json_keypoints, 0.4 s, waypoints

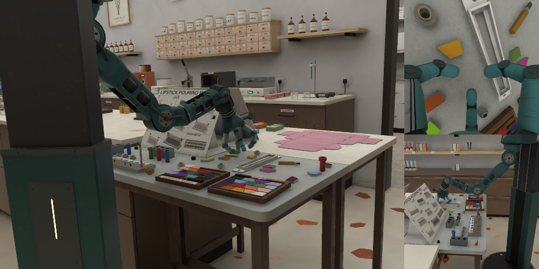R 432 -444 38, -21 -38 -90, -97 -1 23, 43, tips 0 -30 137, 26 15 136, -26 15 137. Base. Camera -947 -469 362, 97 13 -18, 13 -99 -5
{"arm": {"points": [457.3, -397.9, 146.1, 463.1, -443.7, 30.9, 401.4, -444.2, 45.4], "thumb": [0.0, -30.0, 136.5], "index": [25.8, 14.9, 136.1], "middle": [-26.1, 15.1, 136.6]}, "base": [0.0, 0.0, 0.000]}

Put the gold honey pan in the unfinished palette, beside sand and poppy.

{"arm": {"points": [494.9, -427.2, 129.0, 502.7, -473.9, 14.3, 441.1, -475.6, 28.2], "thumb": [0.0, -29.6, 136.5], "index": [25.1, 14.3, 136.1], "middle": [-26.2, 15.0, 136.5]}, "base": [-0.1, 0.0, 0.000]}
